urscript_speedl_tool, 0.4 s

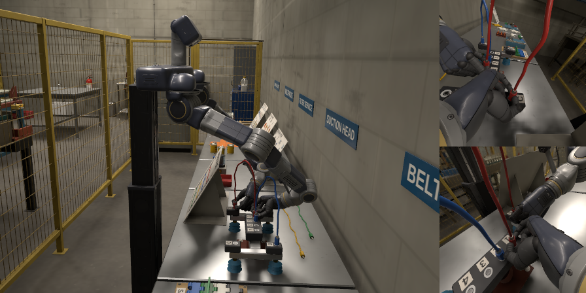R 147 606 1351, -67 69 -27, -39 -3 92, 4, tips 22 34 106, 18 59 107, 6 46 62, -10 44 56, -22 42 51. L 72 611 1444, -74 64 -20, -22 4 97, 3, tips 22 -34 105, 19 -59 106, 7 -46 62, -10 -43 56, -22 -42 50. Base. Camera 1569, 1 23 97, 100 -2 0

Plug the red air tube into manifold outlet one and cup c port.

speedl(in_tool([0.006, -0.001, -0.007, 0.00, 0.00, 0.00]), a=5) # right
rq_move(255) # right
set_thumb([0.000, 0.000, 0.000]) # right
set_index([0.000, 0.000, 0.000]) # right
set_middle([0.000, 0.000, 0.000]) # right
set_ring([0.000, 0.000, 0.000]) # right
set_little([0.000, 0.000, 0.000]) # right
speedl(in_tool([0.006, 0.001, -0.006, 0.00, 0.00, 0.00]), a=5) # left
rq_move(255) # left
set_thumb([0.000, 0.000, 0.000]) # left
set_index([0.000, 0.000, 0.000]) # left
set_middle([0.000, 0.000, 0.000]) # left
set_ring([0.000, 0.000, 0.000]) # left
set_little([0.000, 0.000, 0.000]) # left
set_base([0.000, 0.000, 0.000])
